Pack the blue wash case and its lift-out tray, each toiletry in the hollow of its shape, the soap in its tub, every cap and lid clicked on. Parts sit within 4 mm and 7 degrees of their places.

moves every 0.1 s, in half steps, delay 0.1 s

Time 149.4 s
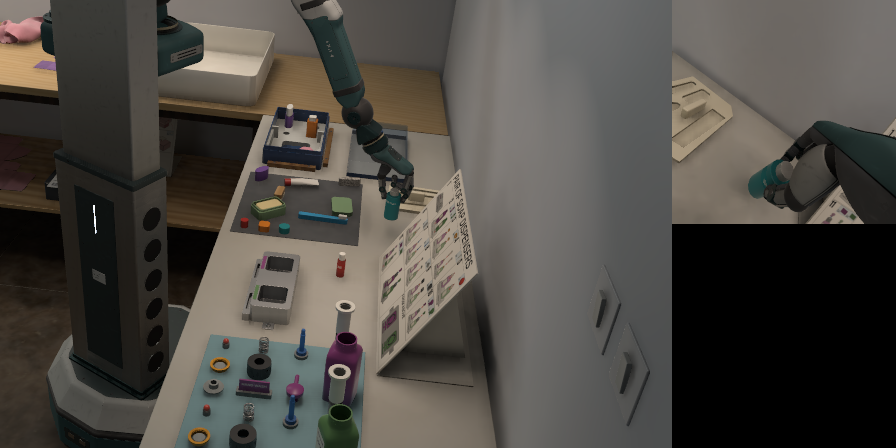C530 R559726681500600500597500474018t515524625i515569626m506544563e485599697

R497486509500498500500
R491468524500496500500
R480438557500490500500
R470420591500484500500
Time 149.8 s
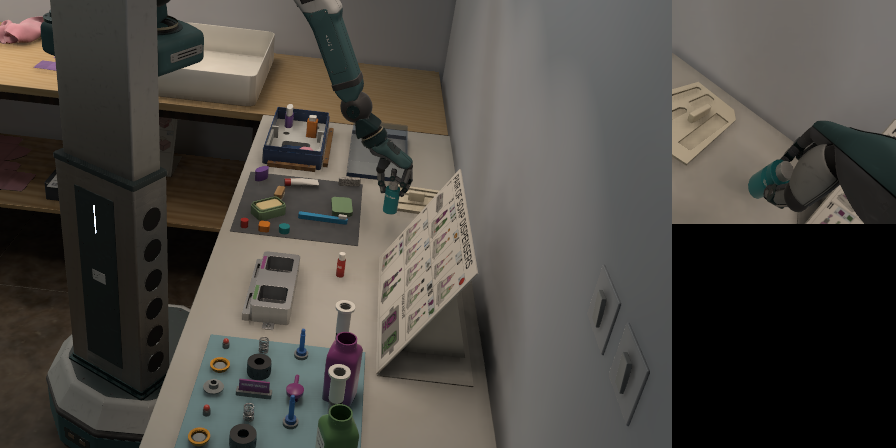C530 R557721685500600500597500476018t515524625i515569626m506544563e484595698

R462432612500480500500
R457458624501478502500
R456480629501476502500
R456492629501476502500
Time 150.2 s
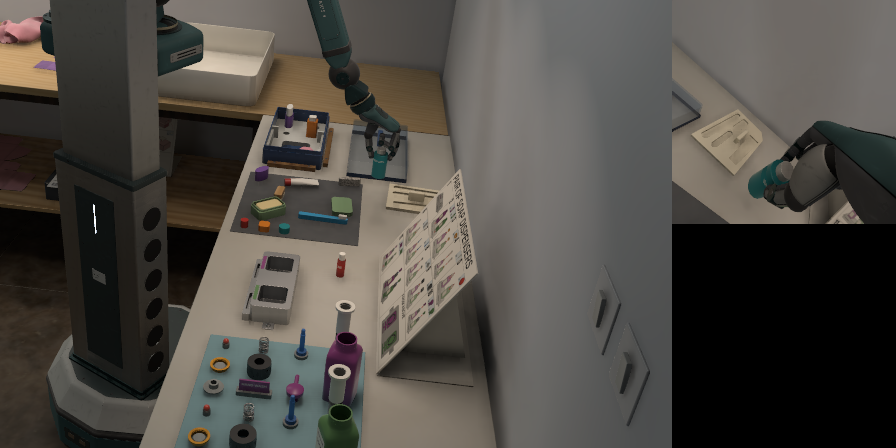C530 R549709708501600499600499491018t515524625i515569626m506544563e480579710

R455498631501474502500
R455500633500474500500
R455500633502474499500
R455500631503472501500
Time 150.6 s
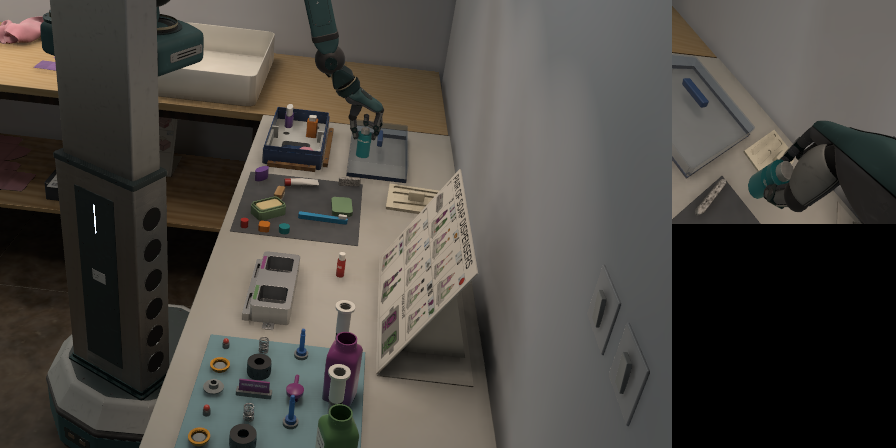C530 R539708735501600499599499510018t515524625i515569626m506544563e478575724

R455500631501472502500
R453500632500472500500
R453500632502472499500
R453500634502472499500
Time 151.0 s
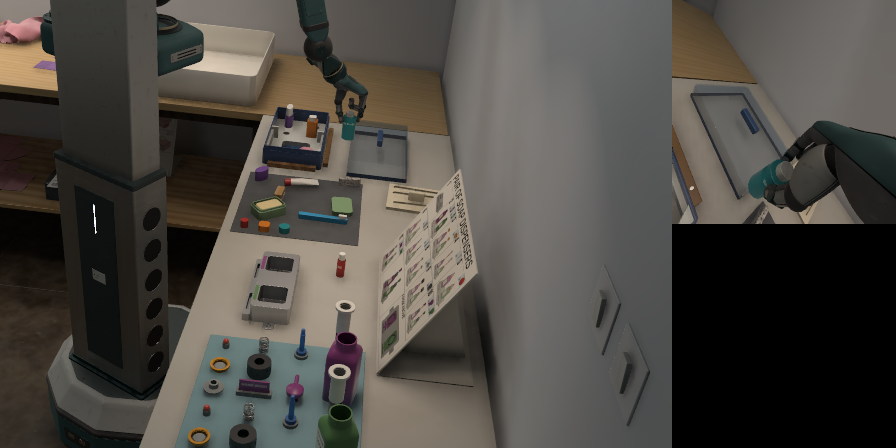C530 R530708762500600500595500530018t515524625i515569626m506544563e475573738

R455500633501472502500
R455498631501472502500
R453498632500472500500
R451500632502472499500
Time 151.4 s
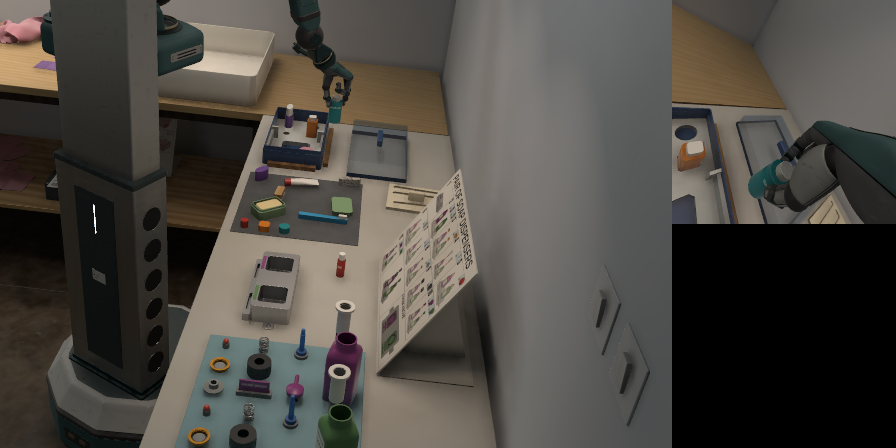C530 R521708789500600499587500550018t515524625i515569626m506544563e469574753

R451500632502474499500t500514497m500501500
R454502627502476499500
R458512614500478500500
R464528595500482500500
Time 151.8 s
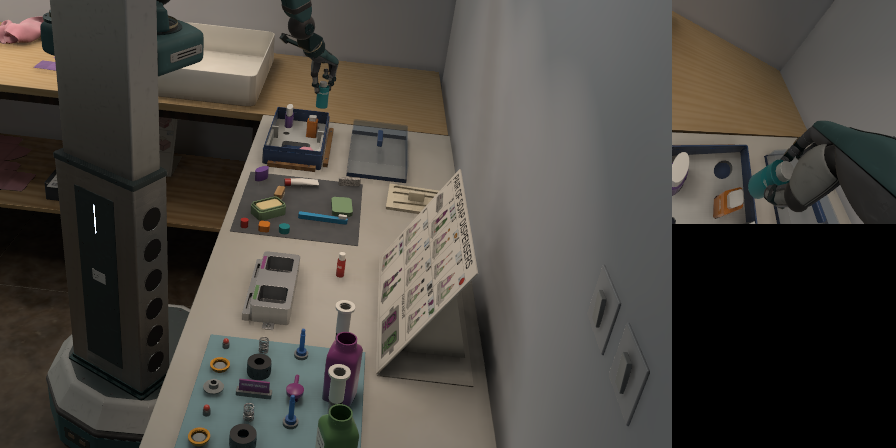C530 R511709815500600500576500565019t514524625i515569626m506545563e462577766

R476552564502488499500
R487574533
R495580512
R497572503
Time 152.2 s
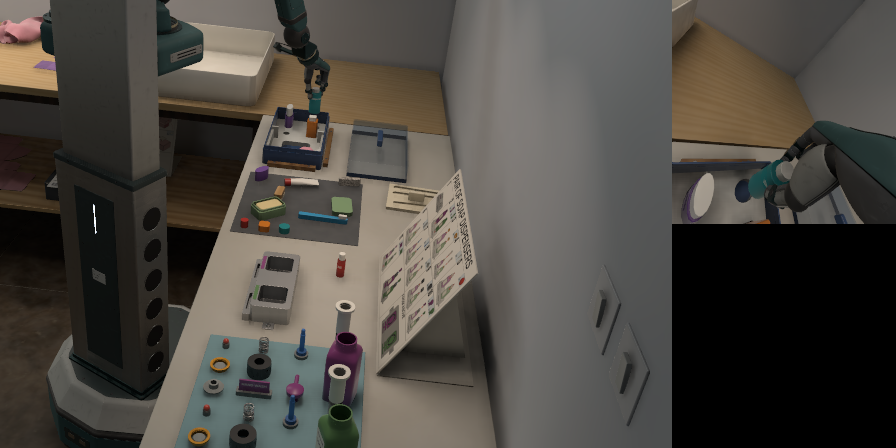C530 R507721826500600500571500571019t514524625i515569626m506545563e461588775

R498550501500500500500
R500528500
R500510500
R500502500
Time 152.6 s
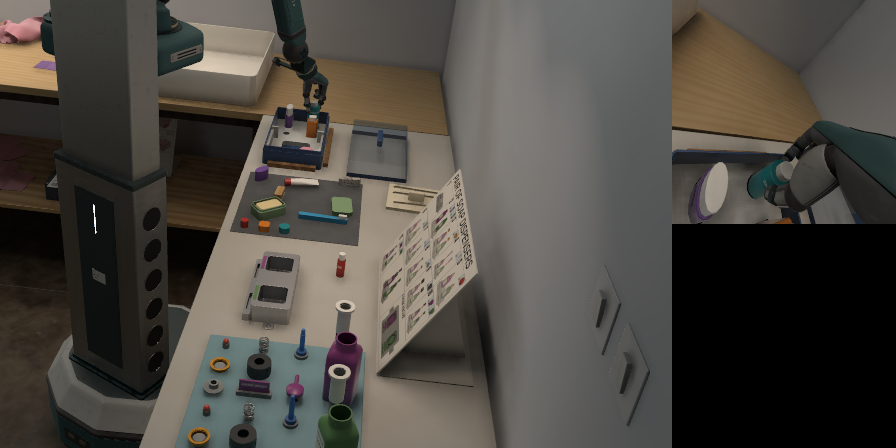C530 R507731827500600500571500571019t514524625i515569626m506545563e463598777

hold
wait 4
R502500499499498498500
R504500501499494496500
R505502503499494496500
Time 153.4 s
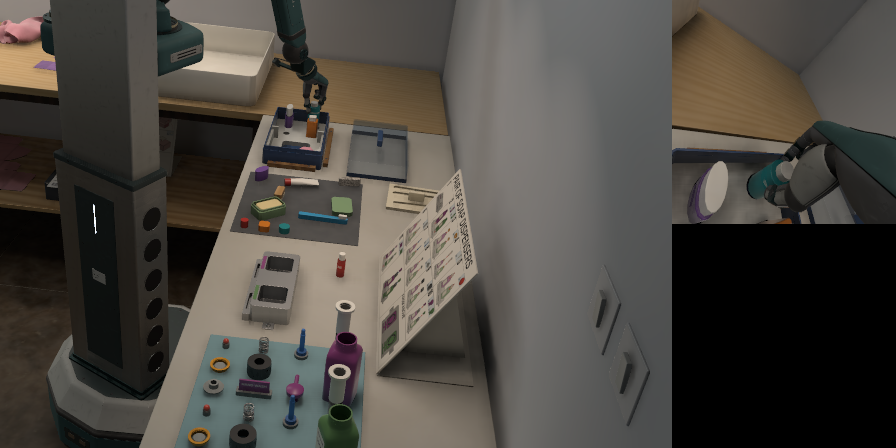C530 R507731827501600500570500572019t514524625i515569626m506545563e463598777

R503506501
R500508500
R500508500
R500508500
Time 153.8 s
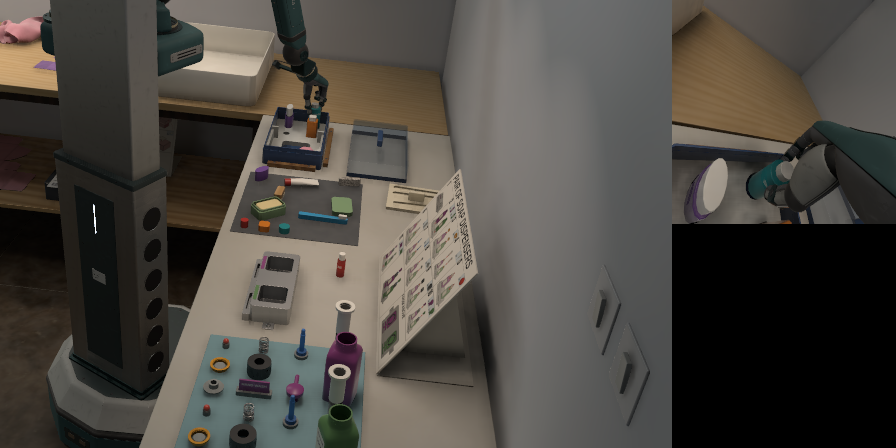C530 R508732827502600499568499573019t514524625i515569626m506545563e463600778

R502508499
R502508499
R500510500
R500510500
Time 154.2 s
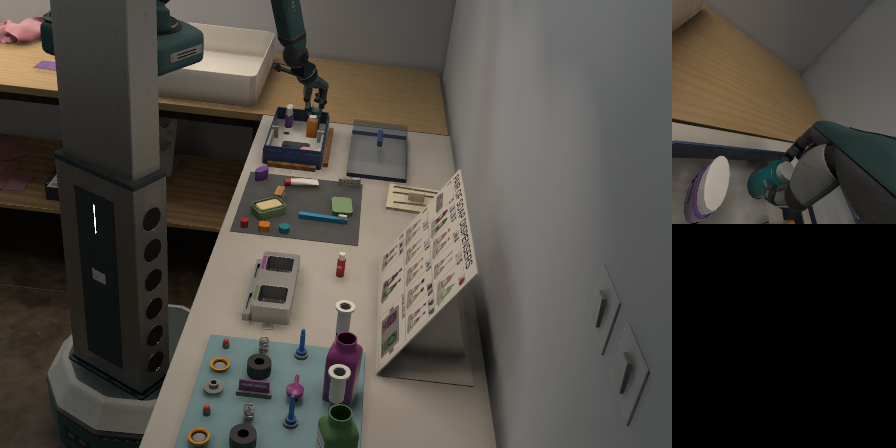C530 R508734827502600499568499573019t514524625i515569626m506545563e464602778

R500508500
R500506500
hold
hold
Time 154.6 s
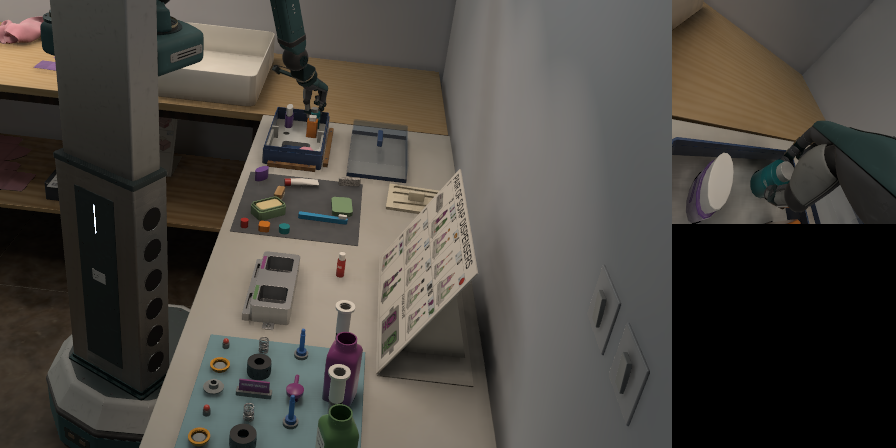C530 R508736827502600499568499573019t514524625i515569626m506545563e464603778

hold
Rt500507499i501493499
Rt501500500i500499500
Rt500498500i500502500
Rt500496500i500504500
R500500500500500500500t500493500i500508500m500499503
Rm500499506
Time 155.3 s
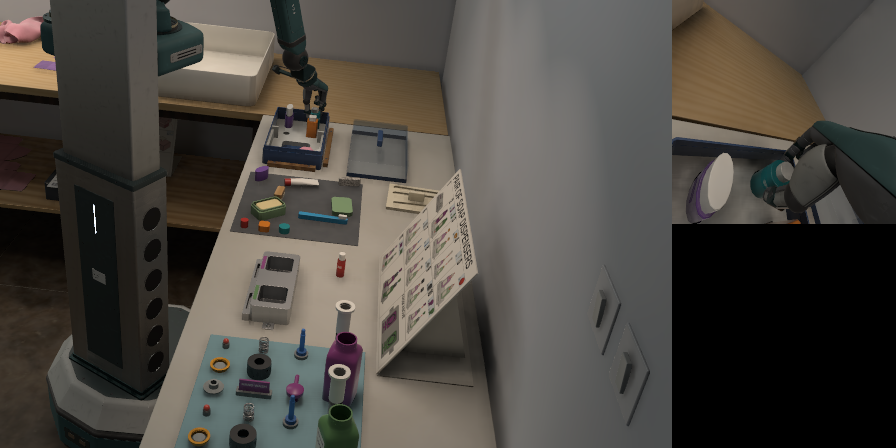C530 R508736827502600499568499573023t514521625i515572626m506545563e464603778

Rt501497500i501504500
Rm500500506
Rm500500505
Rm500499505
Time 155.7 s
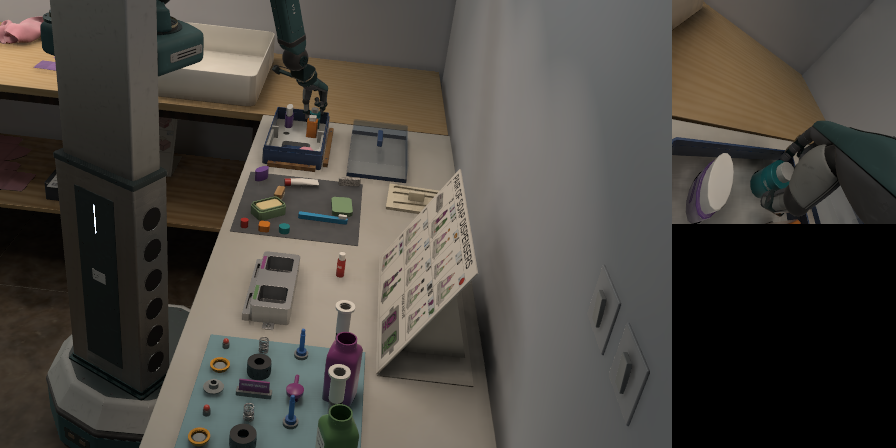C530 R508736827502600499568499573030t515516625i515578626m506544569e464603778

hold
hold
R501486497
R501466497
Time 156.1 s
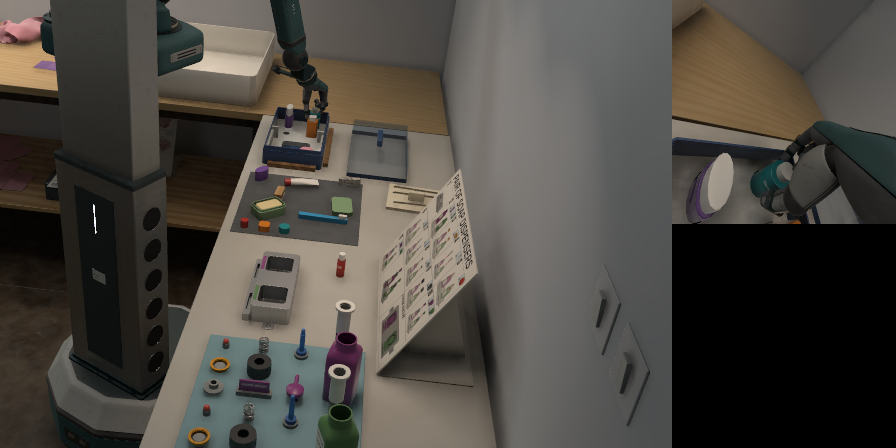C530 R508736827502600499568499573030t515516625i516578626m506543574e464603778

R501440489500502500500
R504428474500504500500t500495500i499505500
R511440440499508498500t500489500i499511500
R519466404497514499500
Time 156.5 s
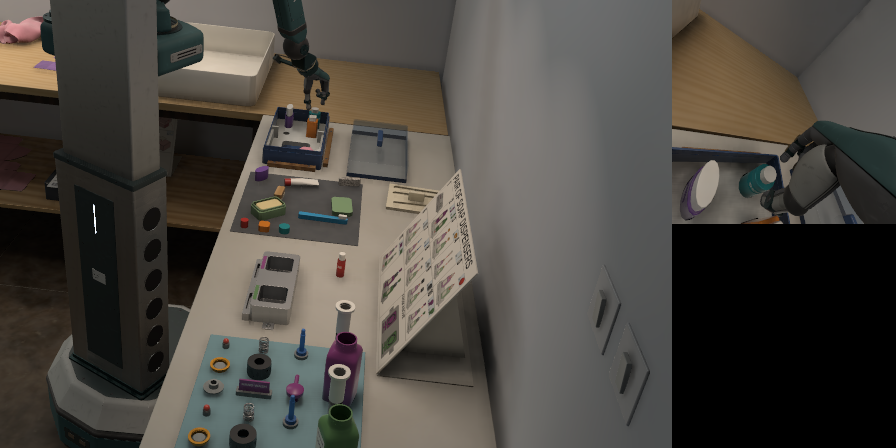C530 R508725824503600499570498572031t515515625i515579626m506543574e463593776

R522486380497518499500
R523498371496520499500
R524502369496522499500
R526502366496522499500
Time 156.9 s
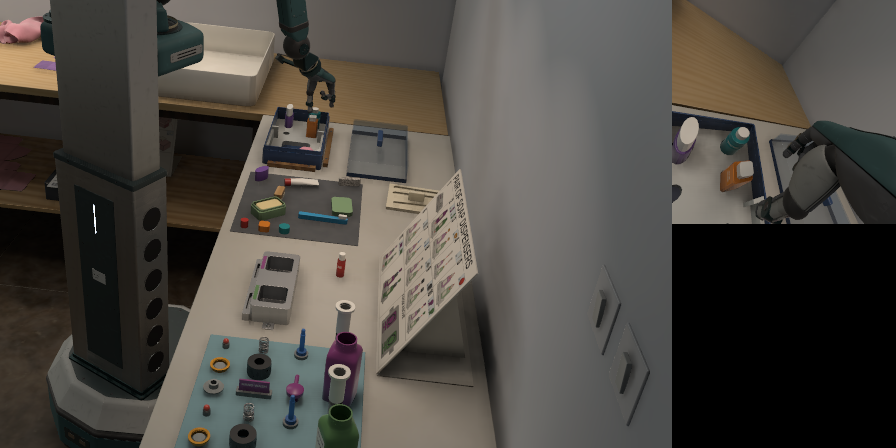C530 R512720801504600498578498563046t515505625i515589626m506543574e468585765

R525502365496524499500
R527500364497526499500
R528500366497526499500
R527502364496526499500
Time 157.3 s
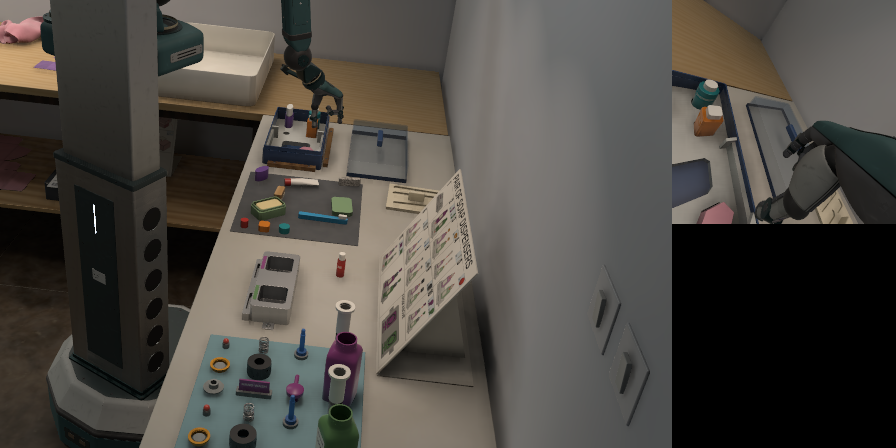C530 R517721774504600496588499548046t515505625i515589626m506543574e475582751

R524502363496528499500
R525500365496528499500
R526502362496528499500
R526508362496528501500
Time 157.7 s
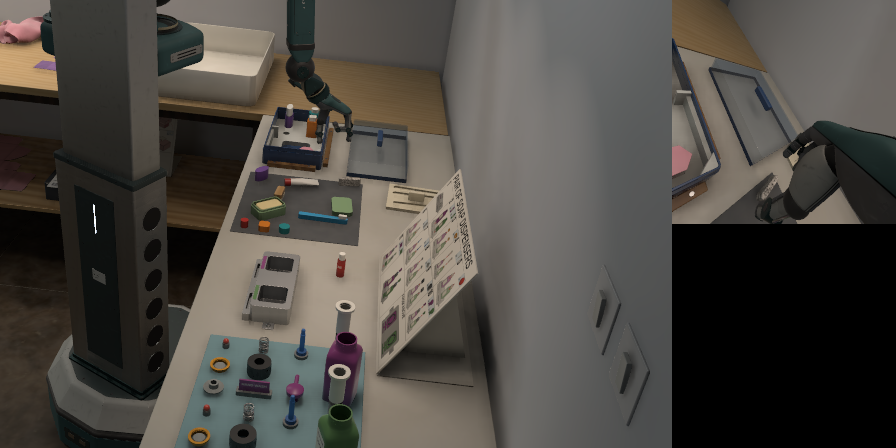C530 R522721746503600493595499530046t515505625i515589626m506543574e480581734

R525530365496528501500
R523554371496526499500
R521572391496520499500
R514580416497514499500
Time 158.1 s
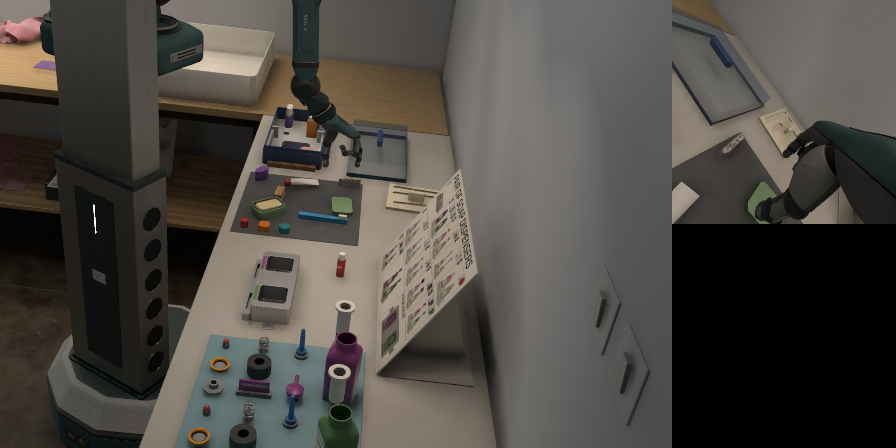C530 R527727718501600491599500510046t515505625i515589626m506543574e484587717

R507572450497510499500
R503556476
R501532491
R499514498
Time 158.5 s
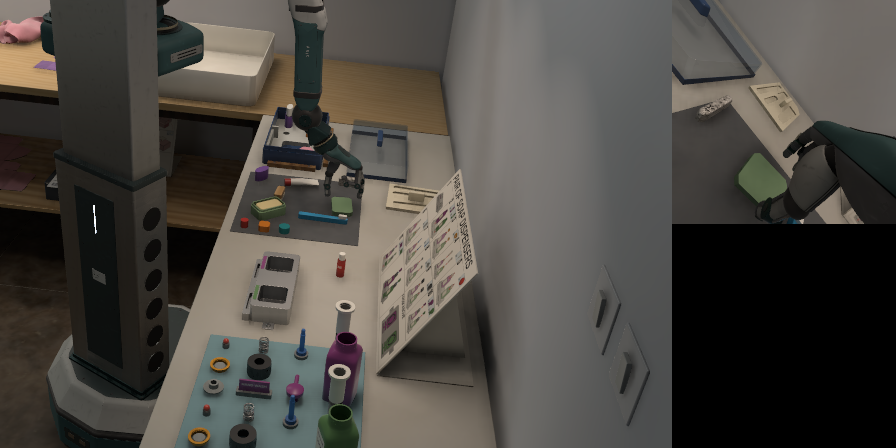C530 R529741707500599489600500503046t515505625i515589626m506543574e488602709

R500504500500500500500
hold
hold
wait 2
R497508499
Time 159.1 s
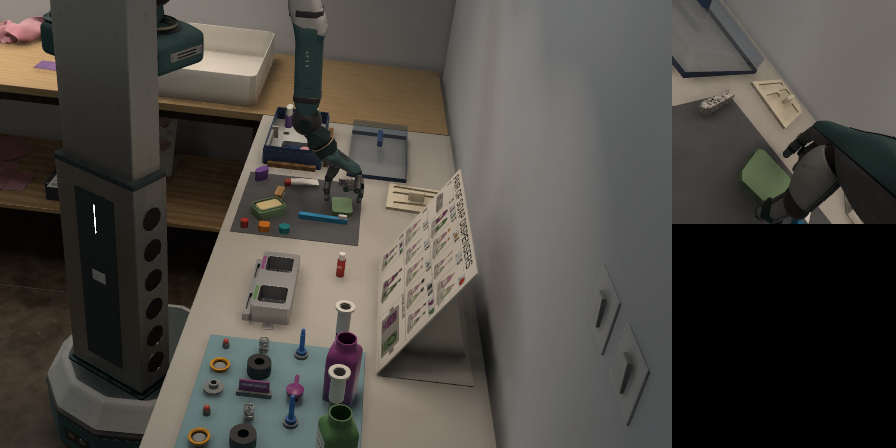C530 R529743707500599489600500503046t515505625i515589626m506543574e488603709

R496518499t500504500i500498500
R497524499
R500522500
R500514500t500503500i500498500
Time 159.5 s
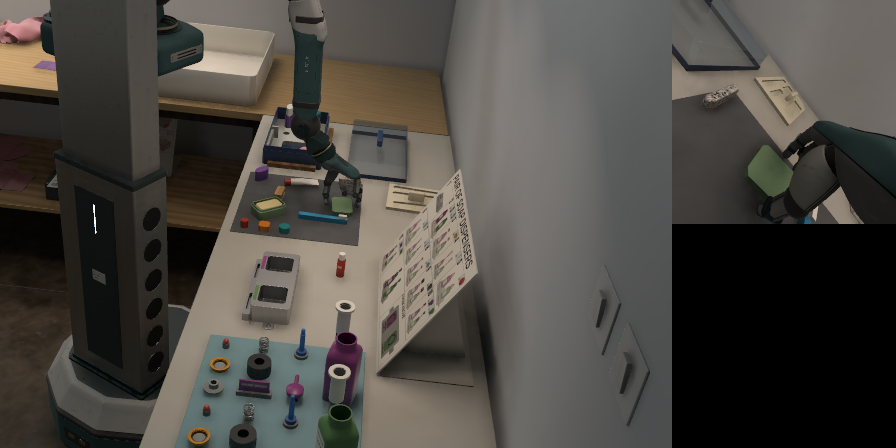C530 R529747706500599489600500503042t515508625i515587626m506543574e488606709

Rt500503500i500498500
Ri500498500
Rt500503500i500497500
Rt500503500
Ri500497500
Rt500503500i500497500
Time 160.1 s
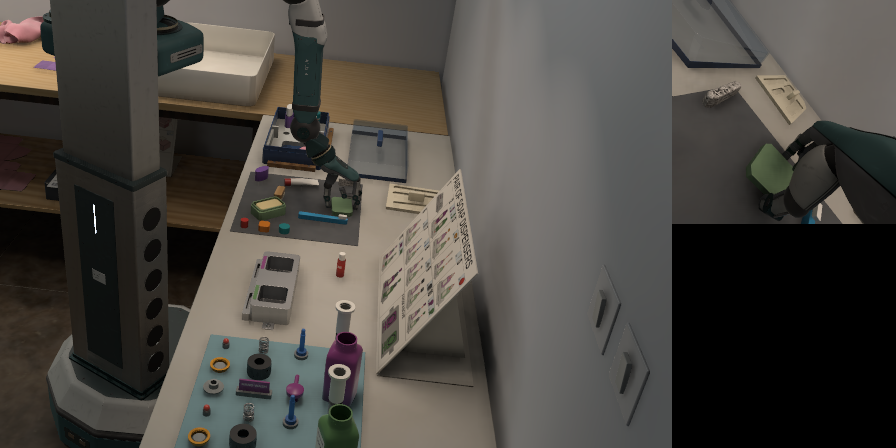C530 R529748706500599489600500503035t515513625i515582626m506543574e489608709

Rt500503500i500497500
Rt500503500i500496500
Rt501500500i500499500
Rt501504499i501495499m500500499
R500500500504506499500t501508499i501492499m500500497
R501502497510516499500t500509499i501491499
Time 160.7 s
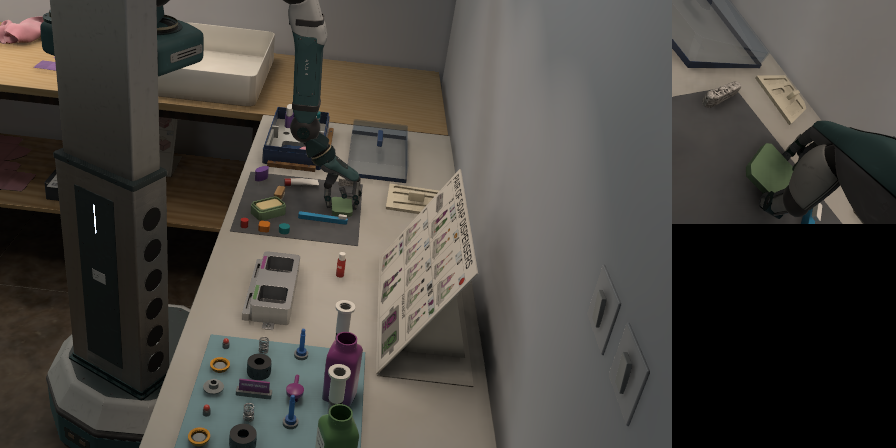C530 R529748706500599490600500502032t515514624i515580625m506543574e489608709

R501502496522532497500t500510499i501490499m500500497
R498500494532546496500m500500497
R496502493537554493500m500500497
R496502493540556488500m500500497
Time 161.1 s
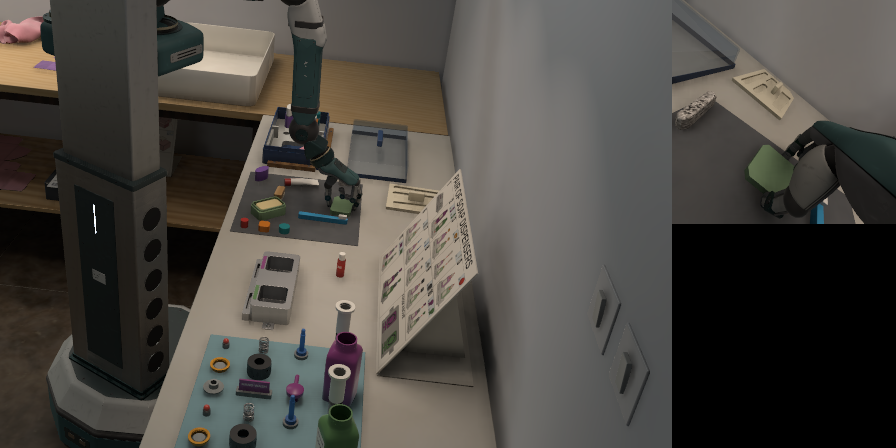C530 R529748706502600508597500476031t514515624i515579625m506543570e488609707

R494502494540556481500
R494504494539554477500t502510499m500500497
R492506496539550471500
R491506497536544468500m500500497
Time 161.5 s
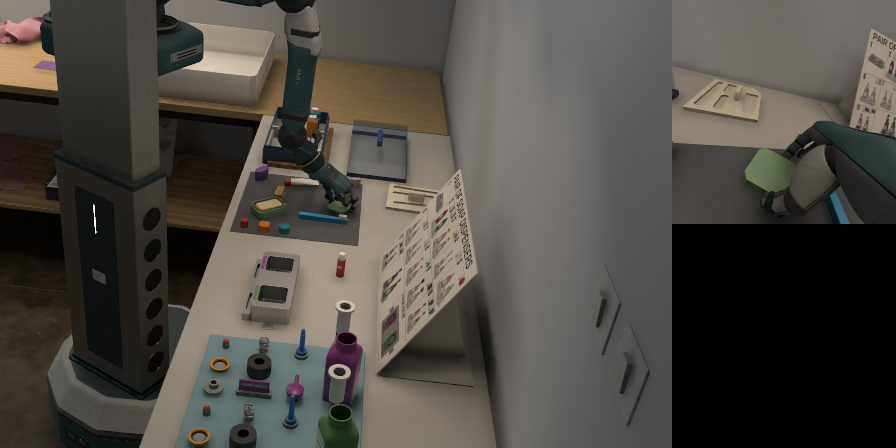C530 R529748706524592532579500439031t515515624i515579625m506543566e488612705

R492506496529532472500
R497504497517520480500
R499502498501502496500m500501499
R502500499488488510500
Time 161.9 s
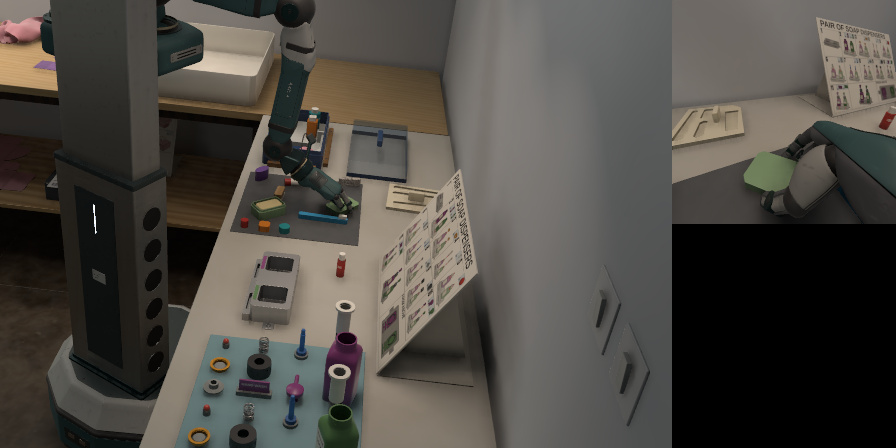C530 R528749706546579540566500424031t515515624i515579625m506543564e488621704

R504492501481478519500
R505482503477474522500
R505462503486482515500
R503446501
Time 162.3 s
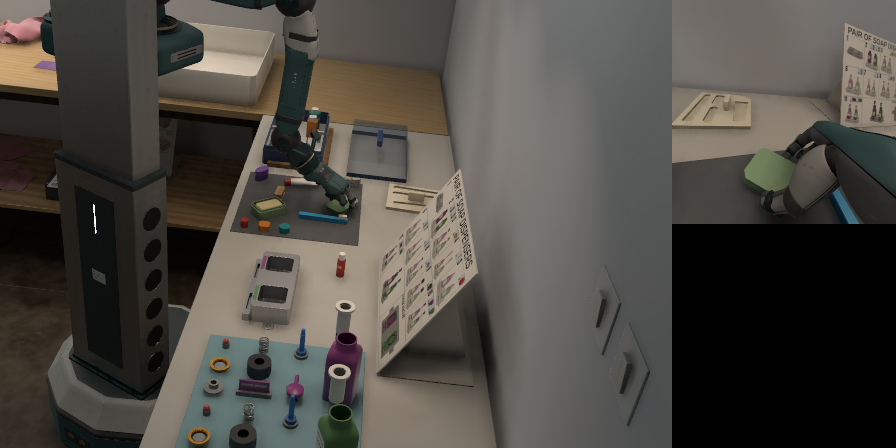C530 R529746706529589534576500435032t516515624i515579625m506544563e488614704

R500450500498498501500
R500466500
R501484502
hold
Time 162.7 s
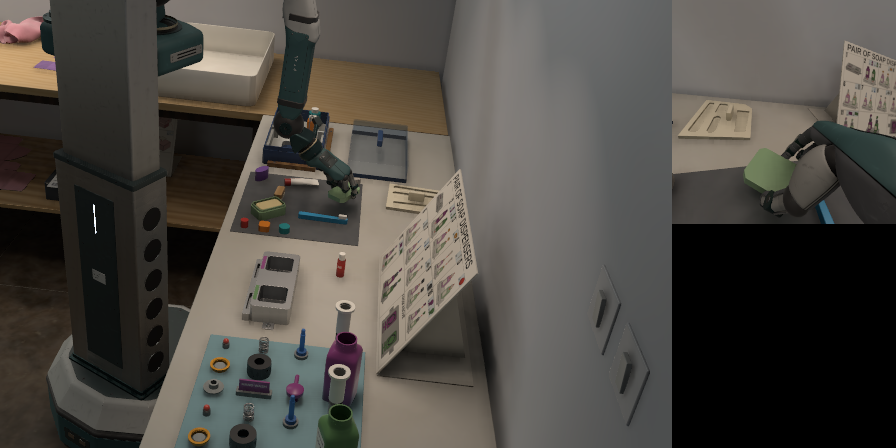C530 R529737706528590533577499436032t516515624i515579625m506544563e487604704

hold
R500500500
hold
B506500501
B512500503
B513500504
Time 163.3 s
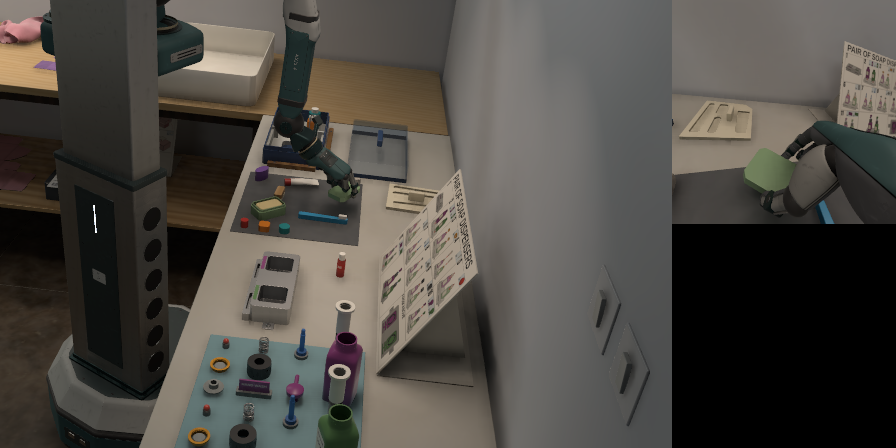C530 R529737706528590533577500436032t516515624i515579625m506544563e488603705

hold
hold
hold
hold
